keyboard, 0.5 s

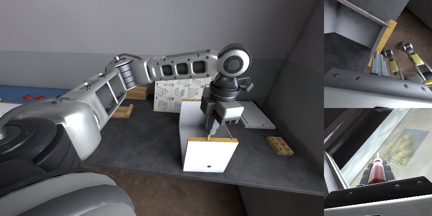R 443 268 -209, 47 -70 -53, 10 64 -76, 27. L 151 286 286, 0 100 0, 19 0 -98, 0. Base. Head 46 35. Camera 1312, 0 58 82, 100 0 0

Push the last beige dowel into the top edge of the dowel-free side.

R> x10 L> f26 w1
